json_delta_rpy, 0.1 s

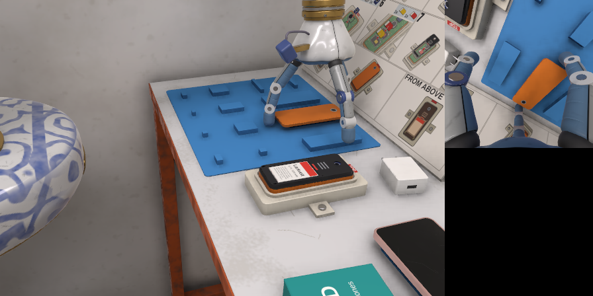R 582 -28 22, -2 -19 -98, 7 98 -19, 142, tips 0 -79 147, 68 40 147, -69 40 147. Camera 228 -538 337, 30 80 -52, 93 -36 -1

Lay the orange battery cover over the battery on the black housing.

{"arm": {"grip": 0.88, "thumb": {"thumb_x": 0.0, "thumb_y": 4.7, "thumb_z": 0.0}, "index": {"index_x": -4.3, "index_y": -2.6, "index_z": 0.0}, "middle": {"middle_x": 4.3, "middle_y": -2.1, "middle_z": 0.0}}}
